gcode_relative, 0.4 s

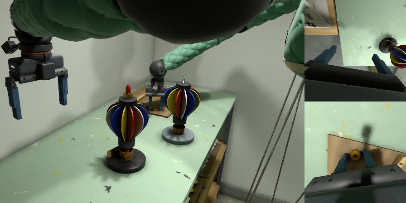R 752 -107 22, 0 0 -100, 75 66 0, 45. L 579 620 291, 0 0 -100, 0 -100 0, 110. Base. Camera 14 948 547, 55 -76 -35, -80 -60 6

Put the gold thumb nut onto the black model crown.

T1 G91 G1 X0.0 Y0.0 Z0.0 A-0.1 B0.1 C0.0 S0.0
